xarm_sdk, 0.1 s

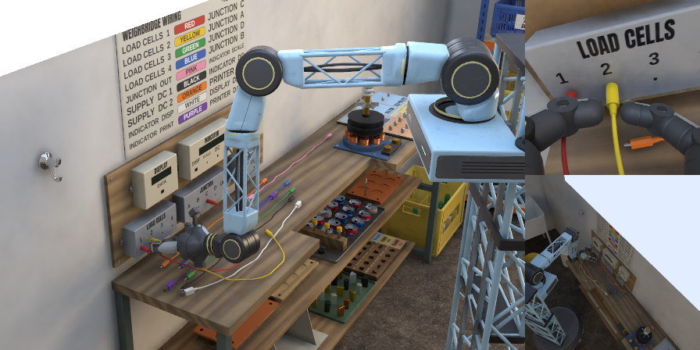R 842 -74 888, 84 -45 -28, -53 -81 -27, 13, tips 0 -19 158, 30 123 159, 0 17 160, -30 122 159. Base. Camera 537 1766 2041, 1 -89 -45, -100 -1 1
arm.set_servo_cartesian([842.4, -74.1, 888.5, -136.2, -66.9, -74.5])
arm.set_gripper_position(73)
arm.move_thumb(0.0, -19.2, 158.1)
arm.move_index(30.3, 122.7, 158.9)
arm.move_middle(0.0, 17.2, 159.8)
arm.move_ring(-30.3, 122.4, 159.1)
base.move(0.0, 0.0, 0.0)

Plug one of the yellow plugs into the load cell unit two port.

arm.set_servo_cartesian([835.4, -72.1, 894.3, -136.4, -67.0, -74.4])
arm.set_gripper_position(69)
arm.move_thumb(0.0, -18.2, 158.1)
arm.move_index(30.3, 125.0, 157.3)
arm.move_middle(0.0, 17.7, 159.8)
arm.move_ring(-30.3, 125.4, 156.2)
base.move(0.2, 0.0, 0.0)
